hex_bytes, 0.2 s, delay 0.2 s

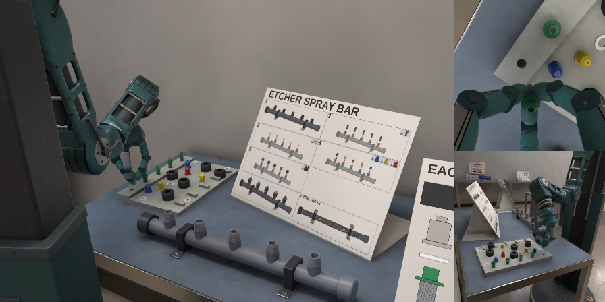R -279 487 1091, 0 100 0, 90 0 -43, 7, tips 0 -11 152, 11 6 152, -11 6 152. Base. Camera 556, -2 37 93, 100 6 0

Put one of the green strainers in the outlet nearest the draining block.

6E2A2773B7FC7FDA08FFF800800800800800800800800800800800800
